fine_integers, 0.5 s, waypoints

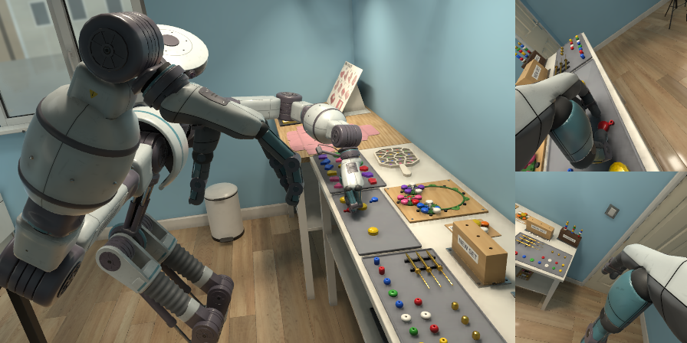R 475 -702 1300, 0 0 -100, 100 0 0, 119, tips 21 -14 152, 30 130 154, 6 130 155. L 651 40 864, 0 0 -100, -19 98 0, 13, tips 24 -34 133, 26 -82 135, 8 -54 92. Camera 611 -1231 1546, -19 91 -37, 98 15 -13
47513,-70233,129981,22203,22196,42,11900,2127,-1360,15190,2995,12960,15360,574,13028,15451,65068,4022,86426,3073,-31220,-53,1318,2380,-3415,13344,2585,-8160,13525,809,-5386,9218

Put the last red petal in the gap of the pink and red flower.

47541,-70247,129959,22202,22200,40,11900,2124,-1353,15192,2996,12954,15362,572,13023,15453,65057,4010,85692,3059,-31224,-57,377,2376,-3883,13345,2624,-7219,13542,805,-5389,9233
